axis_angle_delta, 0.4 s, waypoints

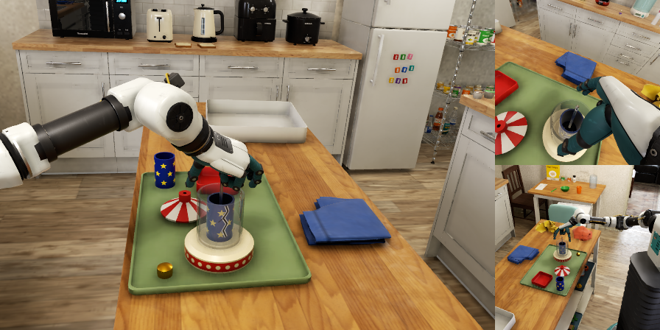R 520 -488 171, 19 38 -90, 90 -44 0, 96, tips 15 -12 123, 24 105 124, 7 106 125, -10 40 66, -21 39 59. Base. Camera 83 -1068 535, 59 69 -41, 77 -63 6

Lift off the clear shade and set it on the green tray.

position: 0.0 0.0 -1.5; rotation: -0.80 -0.10 -0.59 0.1; thumb: 0.0 0.0 0.0; index: 0.0 0.0 0.0; middle: 0.0 0.0 0.0; little: -0.1 0.0 -0.1
base: 0.0 0.0 0.0
